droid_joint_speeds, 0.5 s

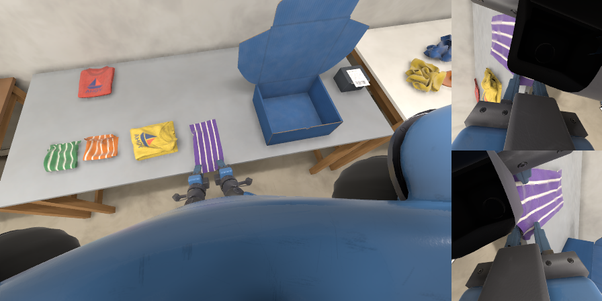R joints -56 -27 112 -46 -55 -16, 354 -41 811, 78 11 -62, 62 -6 78, 31. L joints -55 -29 112 -47 -53 -15, 351 55 810, 79 -10 -61, -62 -6 -79, 30. Torso joints 692. Base. Camera 88 -12 1594, 39 -8 -92, -20 -98 0

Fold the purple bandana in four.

[0.00, 0.00, 0.00, 0.00, 0.00, 0.00, 0.77, 0.00, 0.00, 0.00, 0.00, 0.00, 0.00, 0.78, 0.000, 0.000, 0.000, 0.000]
